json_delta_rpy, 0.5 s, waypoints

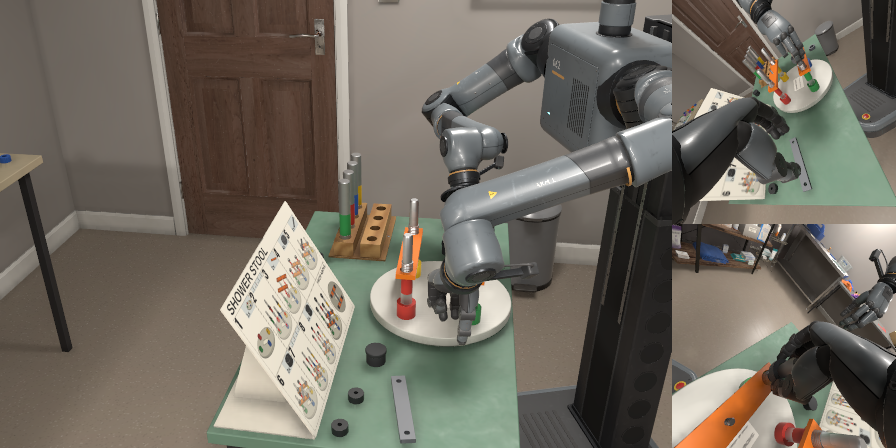R 347 119 198, 1 -1 -100, -1 100 -1, 29, tips 16 24 123, 26 69 125, 6 71 125, -14 43 56. L 480 400 232, 0 1 -100, -1 100 1, 51, tips 17 -13 124, 27 -80 125, 6 -80 124, -13 -40 67. Base. Camera 800 1314 916, -12 -88 -46, -99 15 -3

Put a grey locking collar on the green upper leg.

{"right": {"position": {"x": 0.3, "y": -0.8, "z": -25.3}, "rotation": {"roll": 0.1, "pitch": -0.1, "yaw": 0.0}, "grip": 0.15, "thumb": {"thumb_x": 2.5, "thumb_y": 23.6, "thumb_z": -7.0}, "index": {"index_x": -1.0, "index_y": -11.5, "index_z": -3.0}, "middle": {"middle_x": 0.0, "middle_y": -12.5, "middle_z": -4.1}, "ring": {"ring_x": 0.1, "ring_y": -0.2, "ring_z": 0.2}}, "left": {"position": {"x": -0.1, "y": 0.1, "z": 0.0}, "thumb": {"thumb_x": 0.1, "thumb_y": 0.1, "thumb_z": 0.0}, "index": {"index_x": -0.3, "index_y": 0.0, "index_z": 0.0}, "middle": {"middle_x": 0.0, "middle_y": 0.1, "middle_z": 0.0}, "ring": {"ring_x": -0.2, "ring_y": 0.1, "ring_z": -0.7}}}
